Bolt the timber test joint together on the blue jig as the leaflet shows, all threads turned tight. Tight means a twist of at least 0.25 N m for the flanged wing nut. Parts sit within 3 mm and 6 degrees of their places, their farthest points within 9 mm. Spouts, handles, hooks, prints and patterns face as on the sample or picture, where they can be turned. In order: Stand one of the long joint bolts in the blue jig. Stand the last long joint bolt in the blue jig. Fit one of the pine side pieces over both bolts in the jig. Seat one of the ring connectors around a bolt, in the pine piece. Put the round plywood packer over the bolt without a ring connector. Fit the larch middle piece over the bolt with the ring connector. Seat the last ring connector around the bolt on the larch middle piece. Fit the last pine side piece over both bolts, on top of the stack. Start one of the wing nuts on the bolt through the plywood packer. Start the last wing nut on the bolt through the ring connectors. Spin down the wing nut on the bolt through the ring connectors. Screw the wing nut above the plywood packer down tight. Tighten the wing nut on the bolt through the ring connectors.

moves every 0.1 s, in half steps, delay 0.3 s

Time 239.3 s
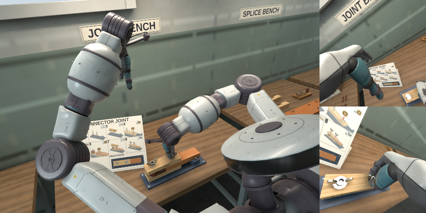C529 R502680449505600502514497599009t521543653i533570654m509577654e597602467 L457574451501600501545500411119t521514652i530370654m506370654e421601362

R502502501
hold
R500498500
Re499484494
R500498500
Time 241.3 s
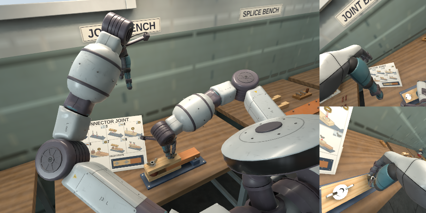C529 R501679449505600501531497595013t521541653i534572654m509579654e592594463 L457574451501600501545500411119t521514652i530370654m506370654e421601362

Rt500497500m500502501
Rm500499500
Rm500498500 Li499500500m500508500
Rm500497500 Li496500500m500532494
Rm500498500 Li493500499m501562471
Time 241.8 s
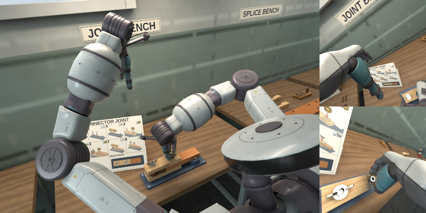C529 R501679449505600501531497595035t521531653i534585655m509588655e592594463 L457574451501600501545500411119t521514652i530370654m506370654e421601362

Li493500499m502563445
Lm502539452
hold
Lm501503491
Lm501501493
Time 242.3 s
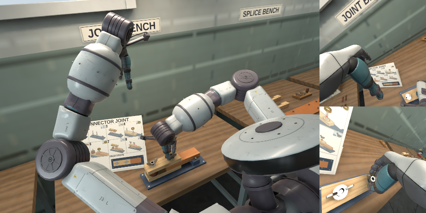C529 R501679449505600501531497595034t521531653i534585655m509585655e592595463 L457574451501600501545500411088t521514652i523371653m507439613e421601362

hold
hold
hold
hold
R500478500t500503500i500496500m500497500 L508520496500504500500t500497501i500510502e490504484
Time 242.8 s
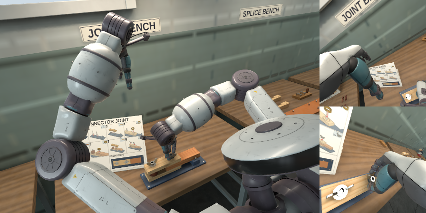C529 R501679449505600501531497595034t521531653i534585655m509585655e592595463 L457574451501600501545500411086t522514652i522371653m509445593e421601362

R502456501500496500500t500507500i500494500m500495500 L518544491500510500500t500494501i500513502e479506465
R509440505502484501500t500505500m500495500 L528572484500516500500t500491501i500515501e467512442
R520442511500468503500t500504500i500494500m500495500 L536588481500520500500t500490500i500512500e465512433
R539462524502452504500t500504500m500495500 L543600478500522500500t500490500i500511500e464530440
R561488536503440505500t500504500m500496500 L546606481501522498500t500489500i500510500e470546460
R578512550505436507500t500502499i500498499m500499499 L547608484500522497500t500489500i500511500e473560473
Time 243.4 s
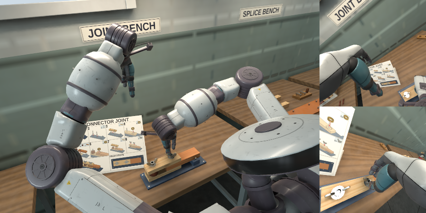C529 R502670450505600502524497597023t521536653i534579655m509580655e595591462 L461584449500600500538500407070t522506653i522386654m509445593e417602356

R587526558504438508500t500506499i499496499m500497499 L544608484498524499500t500489500i500505500e476560475
R588540556505438507500t499500500i500499500m500499500 L544606481498524499500t500489500i500505500e478562477
R582546548506438505500t500504499i500498499m500497499 L543606478498524499500t500499500e481562479
R565552537507436503500t500499501i500502501m500500501 L543606478500522497500t500492500i501511499m500500498e483572486
R545552527506440505500 L542606480498522499500t500499500i500501500m499500500
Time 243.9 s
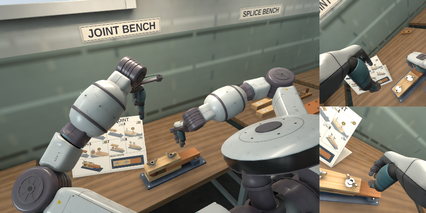C529 R519670461498600506472494596012t521542653i533573654m509575654e632595464 L472611445499600501518501402047t522490653i522400654m509445593e410613345

R523554516503462503500i500502501m500501501 L541606482498522499500t499495500
R509548508e528532497 L541604482498522499500m500500501
R500532500499498502500e504510501 L539606480498522499500
Re503502500 L538606479500522500500
R500502500 L535606482501520498500
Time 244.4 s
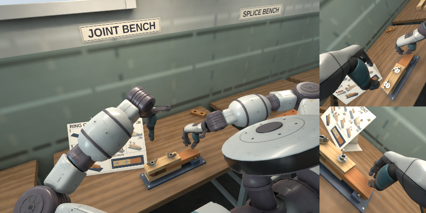C529 R531683468493599509434488574013t521541654i533575655m509575655e666612459 L484638439499600500499500400039t521483653i522404654m508445593e406629341

L531600484500520497500t501499500
L520584491498516499500
L508560496500510500500
L503530500
hold
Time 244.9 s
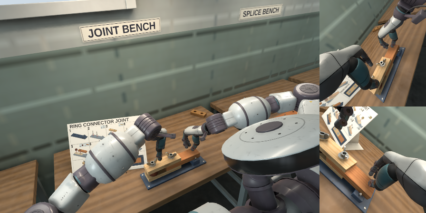C529 R531685468492599509434488574013t521541654i533575655m509575655e666614459 L493664435500600500480500402037t521482653i522403654m509445593e404644336

hold
L500500500
hold
R500506500
R500512500
R500516500
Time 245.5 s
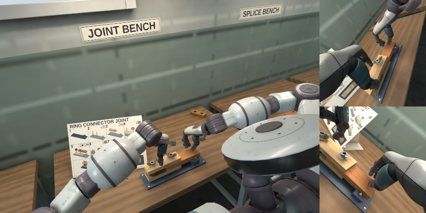C529 R531685469492599509434488574013t521541654i533575655m509575655e666614459 L493670435500600500478500403037t521481653i522403654m509445593e404648335

R500514500
R500518500
R500522500
R500524503t501498500
hold
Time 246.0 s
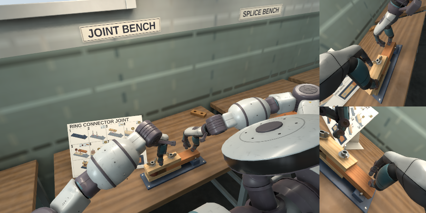C529 R531687468492599509434488574012t521542653i533575655m509575655e666615460 L493670434500600500478500403037t521481653i522403654m509445593e404648335

R499524504t502496501
R499524504t502495502
hold
Rt502494502
L499502504
R499528504t502493502 L506510512498502499500e502496510
L510518519
Rt503493502 L510530519
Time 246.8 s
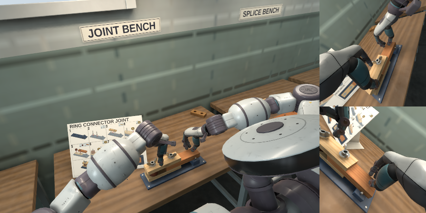C529 R531687468492599509433488574011t521543652i533575655m509575655e666615460 L493670434500600500478500403037t521481653i522403654m509445593e404648335

L504536514
Rt503492503 L499538507
Rt503491503 L499530504
L499520504
Rt503490502 L499508504
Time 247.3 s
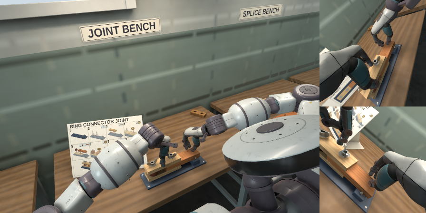C529 R531687468492599508433488574011t521543652i533575655m509575655e666616460 L495676437500600500477500403037t521481653i522403654m509445593e405650337

hold
Rt503490502
hold
Rt503489503
L498502506
L497504507
hold
Rt504488503
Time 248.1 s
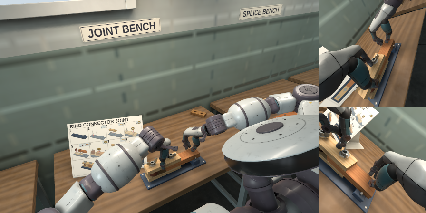C529 R531687468492599509433488574012t521542653i533575655m509575655e666616460 L496679437500600500477500403037t521481653i522403654m509445593e405652337

hold
hold
L492504522i499499500
Rt504487503 L491504539
L496504549
L509506546
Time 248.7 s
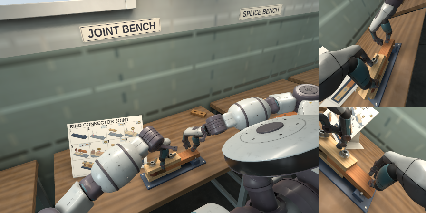C529 R531687468492599509433488574012t521542653i533575655m509575655e666615460 L495679437500600500477500403037t521481653i522403654m509445593e405652337

L525506539e513498544
L536504529
Rt504487503 L541502516i500498500
L543502501
Rt503486502 L537502486
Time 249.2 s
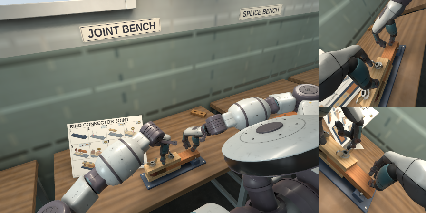C529 R531687468492599509433488574013t521542653i533575655m509575655e666615460 L497679446501600500477500403037t522481653i521404654m509445593e407653345

L531502474
R500530500 L519502467i500500501
L509502461
L493502461i501502500
L481504464i501504500
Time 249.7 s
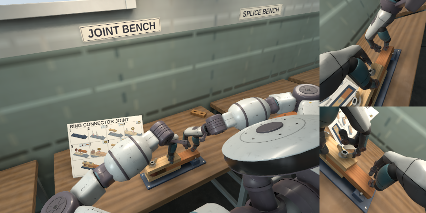C529 R531687469492599508433488574013t522541653i533575655m509575655e666615460 L507679445500600500477500403038t522481653i521401654m509445593e410653352

Rt503486503 L466504472i501505500e480492448
L460504483i501506500
L456502497
L454502512i500505499
L459502526
